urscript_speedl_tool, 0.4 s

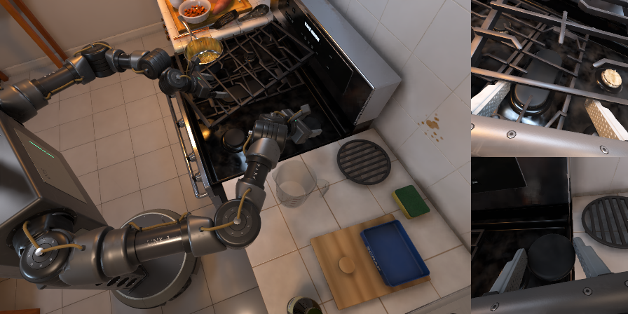R 189 727 501, 69 57 44, 54 0 -84, 68. L -131 759 729, 69 59 42, 54 -4 -84, 110. Base. Camera 1767, -8 88 47, 100 9 0

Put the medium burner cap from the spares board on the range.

speedl(in_tool([-0.072, -0.205, 0.103, 0.39, -0.02, -0.29]), a=5) # right
rq_move(119) # right
speedl(in_tool([0.000, 0.000, 0.000, 0.00, 0.00, 0.00]), a=5) # left
rq_move(0) # left
set_base([0.000, 0.000, 0.000])
